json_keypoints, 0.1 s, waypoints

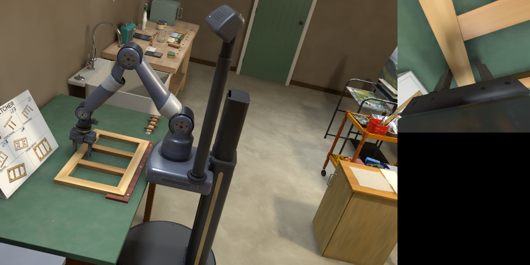R 493 45 14, 0 0 -100, -100 1 0, 58. Base. Camera -11 1493 1002, -1 -89 -46, -98 -9 20
{"arm": {"points": [492.5, 44.8, 134.4, 531.8, 44.4, 14.5, 454.1, 45.2, 14.2]}, "base": [0.0, 0.0, 0.000]}

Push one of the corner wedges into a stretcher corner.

{"arm": {"points": [493.3, 44.0, 140.8, 532.2, 43.9, 20.8, 454.5, 44.6, 20.8]}, "base": [0.2, 0.0, 0.000]}
